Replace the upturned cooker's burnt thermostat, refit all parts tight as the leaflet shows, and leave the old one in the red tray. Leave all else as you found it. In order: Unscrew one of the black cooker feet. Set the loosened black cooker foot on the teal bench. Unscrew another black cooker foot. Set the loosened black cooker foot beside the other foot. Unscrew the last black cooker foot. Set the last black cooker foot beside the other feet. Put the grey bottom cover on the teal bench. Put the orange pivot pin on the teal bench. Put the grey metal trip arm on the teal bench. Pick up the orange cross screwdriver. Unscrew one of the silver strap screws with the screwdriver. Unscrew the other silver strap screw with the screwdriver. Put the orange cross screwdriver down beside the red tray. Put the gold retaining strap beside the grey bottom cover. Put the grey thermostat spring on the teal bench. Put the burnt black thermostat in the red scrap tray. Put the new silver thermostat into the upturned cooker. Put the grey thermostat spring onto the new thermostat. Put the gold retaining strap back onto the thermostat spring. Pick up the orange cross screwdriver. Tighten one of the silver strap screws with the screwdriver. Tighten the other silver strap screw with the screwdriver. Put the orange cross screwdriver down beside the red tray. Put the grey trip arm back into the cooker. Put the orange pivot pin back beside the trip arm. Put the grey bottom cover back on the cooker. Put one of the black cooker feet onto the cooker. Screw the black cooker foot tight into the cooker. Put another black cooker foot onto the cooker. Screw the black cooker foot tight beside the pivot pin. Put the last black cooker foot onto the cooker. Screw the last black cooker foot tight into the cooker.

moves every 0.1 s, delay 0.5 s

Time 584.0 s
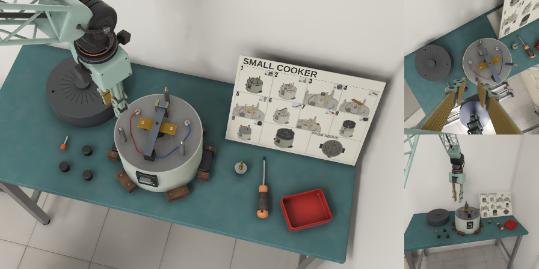C564 R446768399499600500572501430038e388611327

R505509500
hold
hold
hold
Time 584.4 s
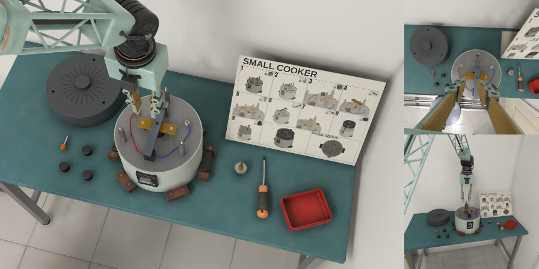C564 R465773399498600500596502472038e401619330

hold
hold
R501504500
R501510499
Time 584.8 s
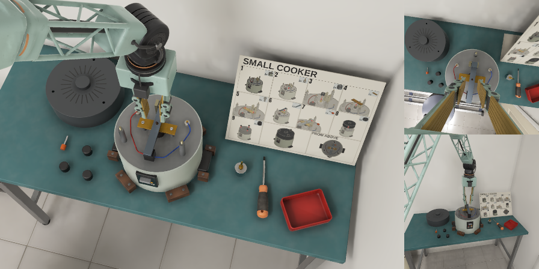C564 R468778399499600500597501478038e404622331

R501525499
R500536499
R500531500
R500516500
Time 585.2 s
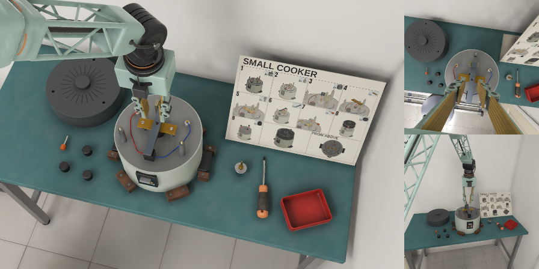C564 R468778399500600500597500478038e403622331

R499504500
hold
hold
R501499500500500500462
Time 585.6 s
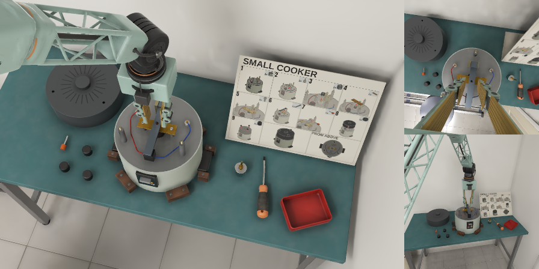C564 R469787398500600500597500477038e407626334

hold
R500500500
hold
hold
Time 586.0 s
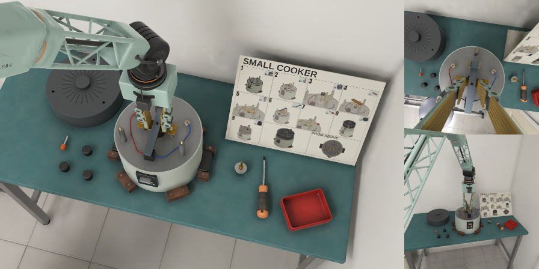C564 R469792399500600500597500477038e408628335

hold
hold
hold
R500491500
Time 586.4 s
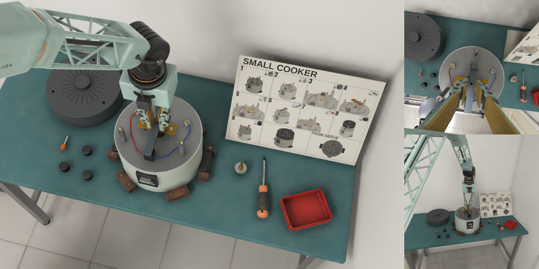C564 R469792398500600500597500477022e408628335

R500481500
R500471500
R498469500500500500500
R485469502
R470473505
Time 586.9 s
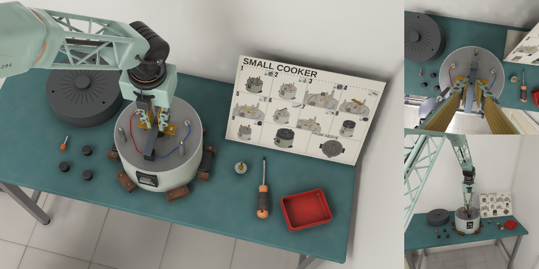C564 R469792398500600500597500477021e408628335

R456483508
R449493508
R446500509
R445502509
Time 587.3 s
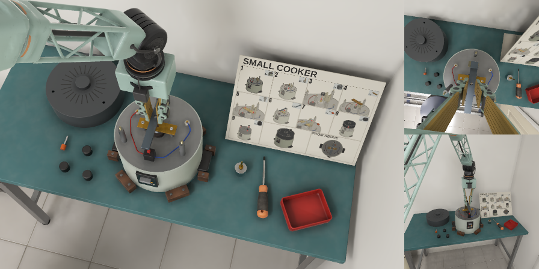C564 R468779399500600501597500477021e404623332

R445504509
R445506509
R446507509
R446509509501500502500
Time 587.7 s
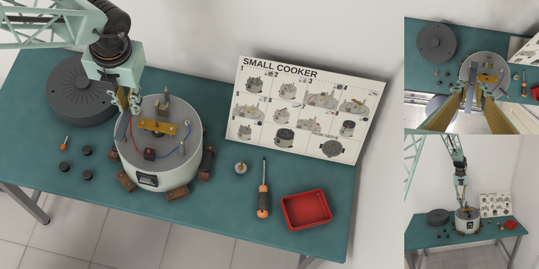C564 R449774402502600501597498477021e392615330

R446513509
R447515509
R449518509
R450521508
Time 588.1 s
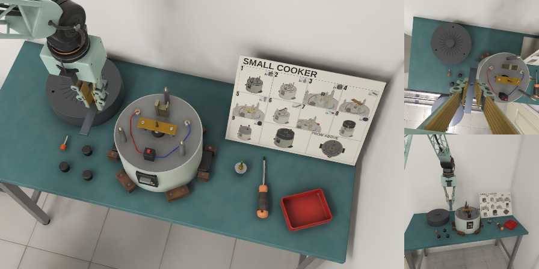C564 R425775406502600501597498477021e379611332

R451526508
R453530508
R457534508
R460537507
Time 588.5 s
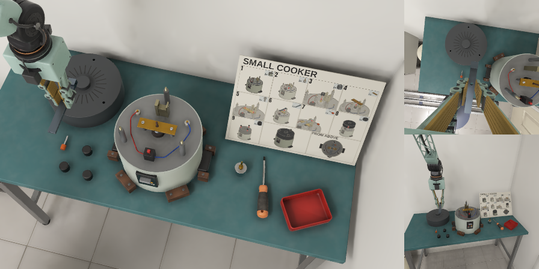C564 R403781410502600501597498477021e369609336

R464542506
R469546505
R474549504
R479551504
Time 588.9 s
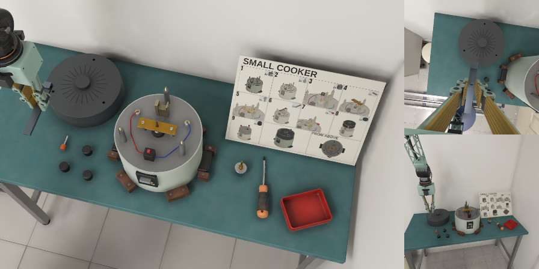C564 R383792413502600501597498477021e360612344

R484554503
R489555502
R493552501
R496547501
